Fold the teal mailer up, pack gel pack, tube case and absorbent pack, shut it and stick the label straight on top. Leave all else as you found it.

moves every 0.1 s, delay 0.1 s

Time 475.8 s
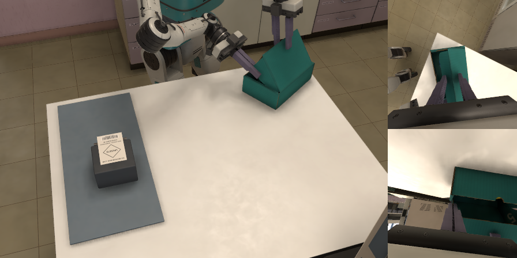C547 R559734531569537437567500574002e471682516 L579719553514598487572481434037e596640631

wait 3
R500499500
R500498500
hold
hold
R500499500501500500520
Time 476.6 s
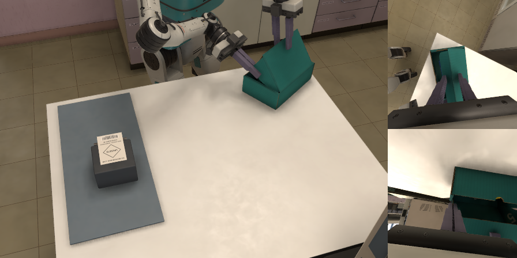C547 R559733531568538438567500574002e470682516 L579719553515598487572480434037e596640631

hold
hold
hold
R501500502500500500500
R496500507500503500500
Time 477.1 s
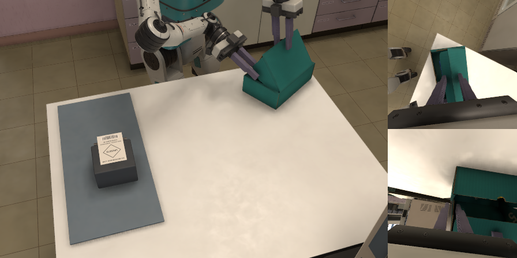C547 R558733530568538438568500574021e470682516 L580720553515598487572480434037e596640631

R488500514500506500500
R483500519500508500500
R481501518500509500500e522518510
R483501509500509500500
R486502498500508500500
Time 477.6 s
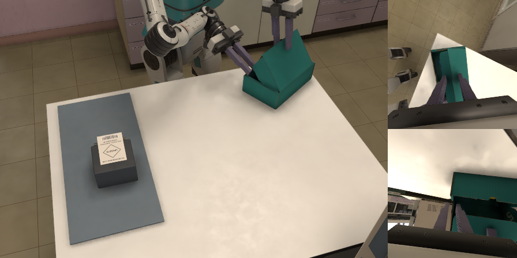C547 R552733537561538430575500566022e477688519 L579720553515598487572481434037e596640631

R487502492500507500500 L501505499499499499500
R488501491501507500500e488516504 L500507500497499497500
R488501493501508500500e470541512 L499509502495500496500
R485500491500508500500e461550519 L499508502495500495500
R484500488499508500500e465542521 L499508503495499495500
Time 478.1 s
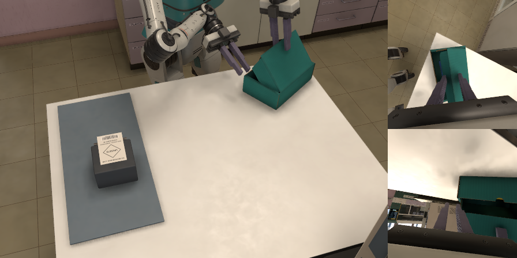C547 R545733535550538423584499554022e473699523 L579721554518597483571475435037e596639632

R485500489499508500500e473533520 L499507502496499495500
R481500488500508504500e475528521 L499508503495500494500
R472500483501507512500e469528526 L498512504492500491500
R465500478502507519504e465532535 L496515505490499489500
R461500475503507522500e470536546 L496517505489499488500
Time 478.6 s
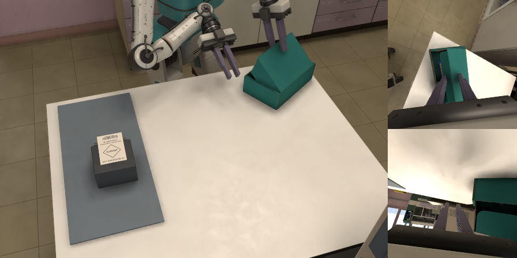C547 R534733528535543416591507541022e455718534 L577725555530591473567459438037e595636632

R459500474503507523500e481537554 L496518505488500487500
R456500473503508524500e494536558 L496517505493500492500
R452499470503509527500e507530557 L495514506504500504500
R449500469503509529504e514522547 L493511507512500513512
R448500470503509528500e514513531 L492509508515500517500
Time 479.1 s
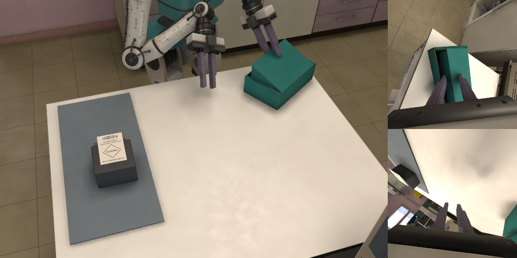C547 R510733513500557418584544531026e448736562 L574734558542582462561443444037e591637628

R448500471503509527500e509506515 L491507508516500518525
R448499471503508525500e504502508 L490506508516500517500
R448499472503508524500e501502508 L491508507514500516500
R448499472503507523500e501503509 L493515506513500515500
R449500472503507522500e503503511 L496517503510500511500
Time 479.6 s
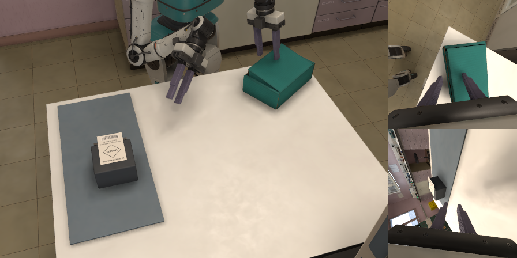C547 R481733497460552425557578524030e451740572 L570738562514598487573481434062e597644630

R449500471503507522500e508504513 L498511502505500506500
R452502471503506520500e507503510 L500495499501498502495
R459507472502504515500e495500501 L502475496500493502500
R468509475500502509500 L505460489500485503481
R481507483499501504500 L509463483499476505500
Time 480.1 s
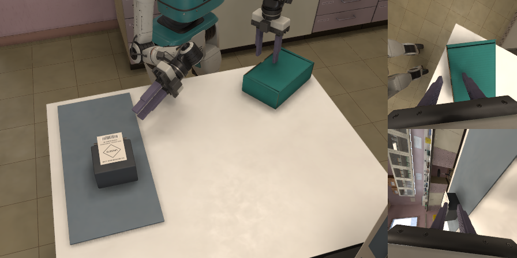C547 R454735482435537434528593525030e451741576 L569737562503600496577496436062e598647630

R493504492500500501500 L510474479499469507467
R499501496 L512481477498466508500e496498496
R500500498 L511483477498466508485e496498497
L511483477498466508500e495499494
L511484477499468508486e494500495
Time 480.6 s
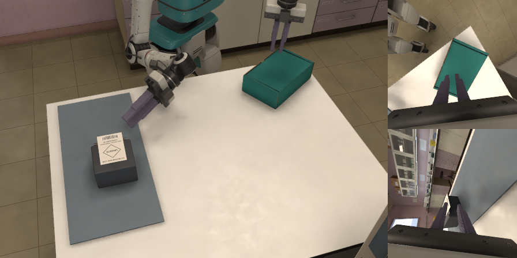C547 R448736477433534435524594524030e448740575 L574722551493599493599506487014e596644629

L510486479498470507500e495499495
L508488483498476505500
R500500500 L505492490499485503500
L503496495500492502500
hold
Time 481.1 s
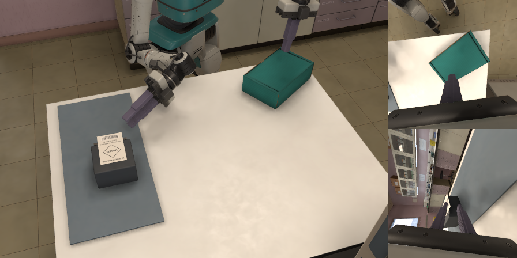C547 R448736477433535434524594524030e448740575 L579715542486598485592518534000e593644626

L500500499499499500500
hold
hold
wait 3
R500501500
hold
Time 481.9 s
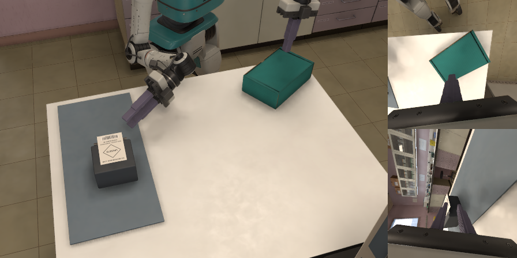C547 R448736477433535434524594524030e448740575 L579715541486598484591519537000e593644627

R500501500
hold
hold
R493502491
R486503481
R483503477
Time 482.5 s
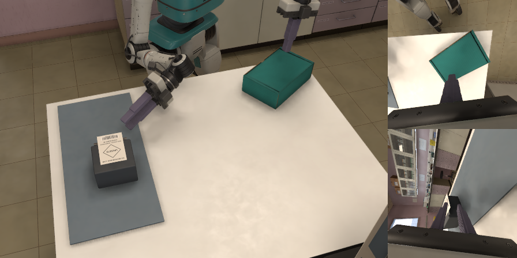C547 R446737474433535434524594524030e448740574 L579715541486598484591519537000e593644627

R484503479
R488502485
R493500492500500500500
R496500497
R499500499
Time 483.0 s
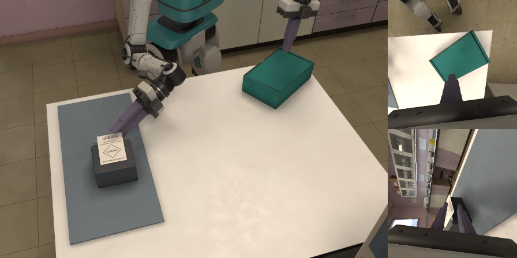C547 R439738466433535435525594524030e446738570 L579715541486598484591519537000e593644627

hold
R501500500500500500470
hold
hold
hold
hold
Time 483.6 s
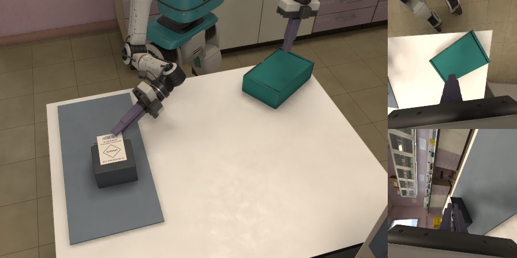C547 R439737466432534435524594523002e446738569 L579715541486598484591519537000e593644627

R500507500
hold
hold
R507488511502499500500
R516472521502497500500
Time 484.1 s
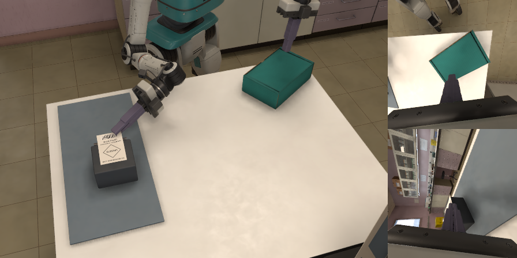C547 R439736466432533434524594522000e445738570 L579715541486598484591519537000e593644627

R531471529501492499500
R541483528500488499500e500503515
R546495525499486500500e499503517
R548499524499486500500e500504518
R549499525499486500500e502504517
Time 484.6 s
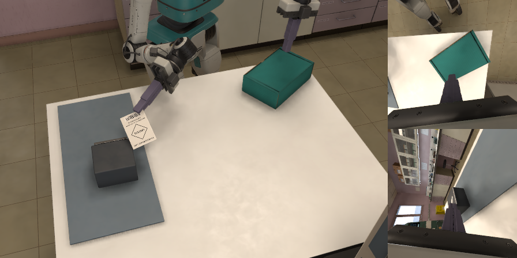C547 R459727480446533423520594527000e446740575 L579715541486598484591519537000e593644627

R549499525498486499500e502503516
R549500525498485499500
R549500525499485500500
R549499525499485500500
R549499524499485499500
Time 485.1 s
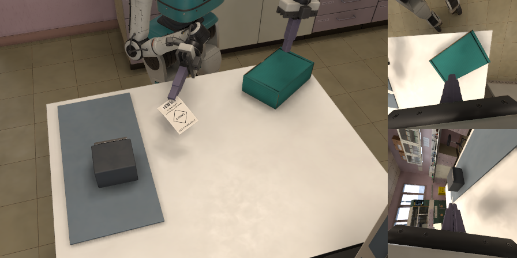C547 R486726494469531410513595529000e447741584 L579715541486598484591519537000e593644627

R549499525498483499500
R548499526498480499500e491499505
R547498526498476499500e480496500
R547498526498473499500e472493497
R547498527497470499500e467490491
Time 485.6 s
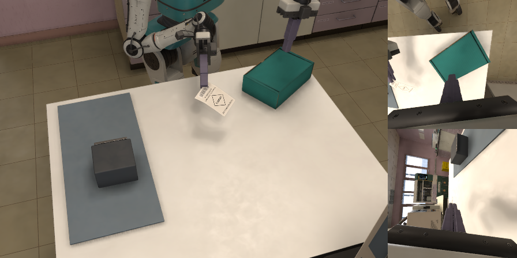C547 R512725508505529404504596529000e445741588 L579715541486598484591519537000e593644627

R547498528497469499500e465488484
R547498529497468499500e467486476
R547498529497468499500
R547498528497468499500
R548497528497468499500
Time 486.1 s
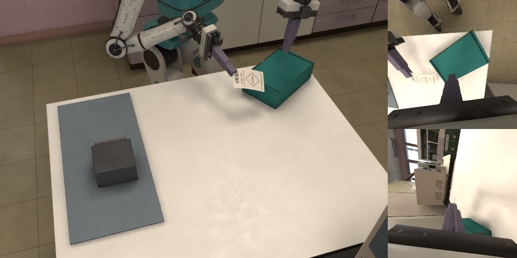C547 R537724524557523421490597521000e429735579 L579715541486598484591519537000e593644627

R548497528497467499500
R547498528497467499500
R546502528497468499500
R543508525498471499500
R528521516499480499500
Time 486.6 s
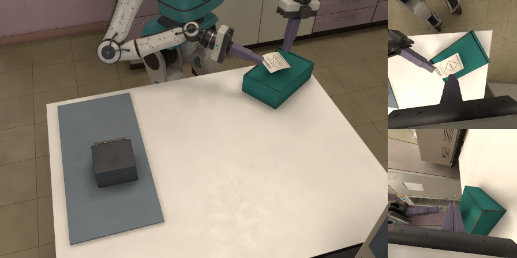C547 R563724540592518465483598507000e426725555 L579715541486598484591519537000e593644627

R513531506499490500500
R504527502499495500500
R502515501 L500500500
R501507500
hold
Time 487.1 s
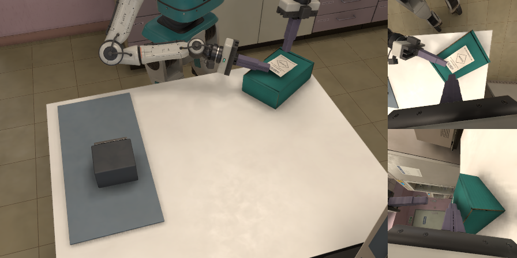C547 R569736543596517479483598504000e429724552 L579715541486598484591519537000e593644627

R500501499
hold
hold
hold
L506513514505489498500
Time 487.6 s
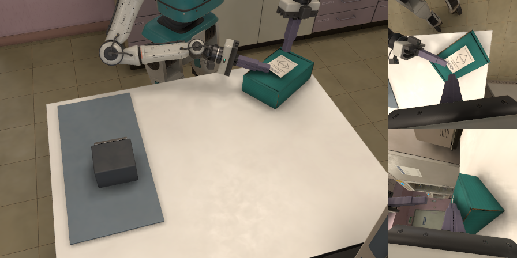C547 R569736543596518479483598504000e429724552 L579715541486598484591519537000e593644627

L512527528509479495500
L515533533510475494500
L514534531510476494500e503499504
L510539523508482496500e500505498
L506540514505490497500
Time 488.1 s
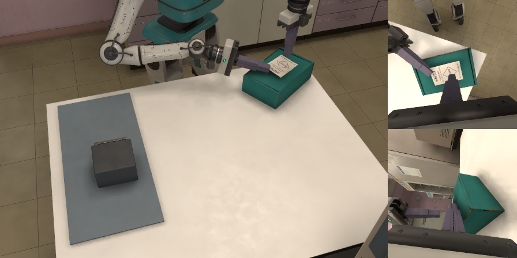C547 R569736543596518479483598504000e429724552 L586730555498600497572503570000e596644629

L503530507502496499500
L501516502
L500506500
hold
L500504500501500500500
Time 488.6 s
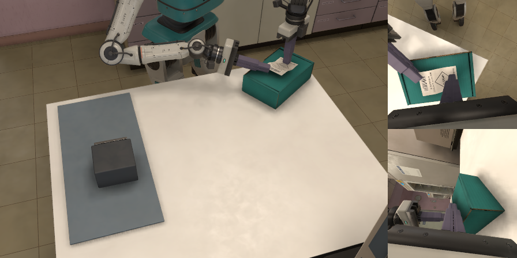C547 R569736543596517479483598504000e429724552 L587740558500600499567501574000e596648628

hold
hold
R500500499500500500513
hold
hold
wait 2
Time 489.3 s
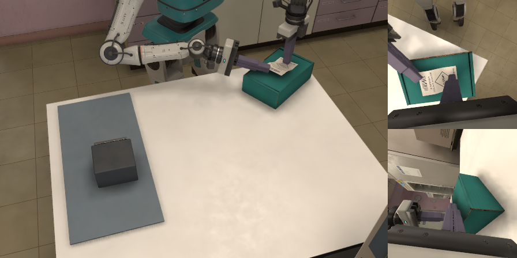C547 R569736543596518479483598504000e429724552 L587740558500600500567500574000e596648628

hold
hold
hold
R500500499
R496500495
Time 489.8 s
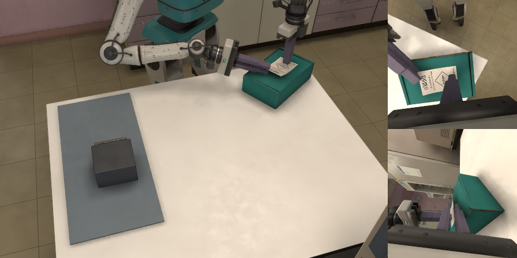C547 R568736543596517479483598504013e429724552 L587740558500600500567500574000e596648628

R491499490
R489499487
R487497485500500500518 L499502499
R481484477 L497494497
R473469469501500500537 L493486492500500500530
